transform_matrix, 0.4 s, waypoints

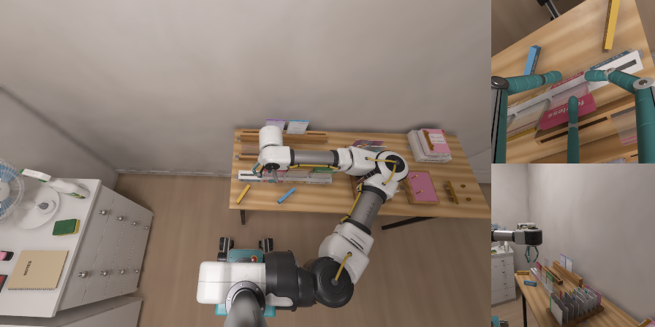R 426 -89 168, -5 -4 -100, 85 53 -6, 38, tips 0 -25 200, 22 13 200, -22 13 200. Base. Camera 67 -6 1062, 43 2 -91, 3 -100 0
matrix: -0.530 0.847 -0.045 0.426 0.848 0.529 -0.040 -0.089 -0.010 -0.060 -0.998 0.168; gripper: 0.038; thumb: 0.000 -0.025 0.200; index: 0.022 0.013 0.200; middle: -0.022 0.013 0.200
base: 0.000 0.000 0.000

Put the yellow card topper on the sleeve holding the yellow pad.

matrix: -0.852 0.522 -0.036 0.385 0.523 0.850 -0.058 0.025 0.001 -0.068 -0.998 0.060; index: 0.023 0.013 0.200
